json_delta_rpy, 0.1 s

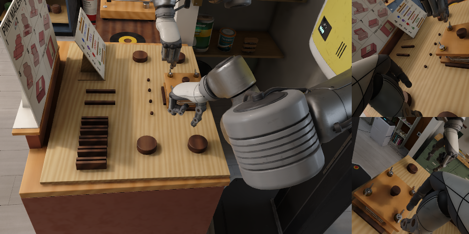R 506 -221 126, 0 1 -100, -24 97 1, 8, tips 16 33 135, 17 68 135, 7 47 80, -11 44 71. L 472 46 126, 0 0 -100, -83 55 0, 33, tips 13 -17 135, 16 -84 135, 7 -47 80, -11 -44 71. Base. Camera 580 687 735, -10 -72 -69, -99 3 11

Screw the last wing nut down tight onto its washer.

{"right": {"position": {"x": 0.1, "y": 0.7, "z": 0.6}, "rotation": {"roll": -0.1, "pitch": 0.2, "yaw": 6.4}}}
